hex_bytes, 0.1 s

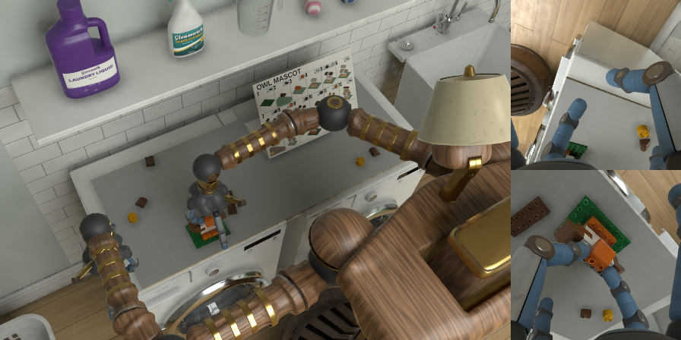R -73 1555 855, 0 100 0, -88 0 -47, 31, tips 0 -25 178, 116 0 177, 0 26 178, -116 0 177. L -349 1553 656, 0 100 0, -99 0 -15, 44, tips 0 32 178, 146 0 158, 0 -32 179, -146 0 157. Base. Camera 1674, 4 83 56, 100 -5 0

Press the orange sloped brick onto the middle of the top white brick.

7F67B975A800800800C798008008008408007DA8008008007C08007DA800800800800800800C6A800800800800800800800800800800800800800800800
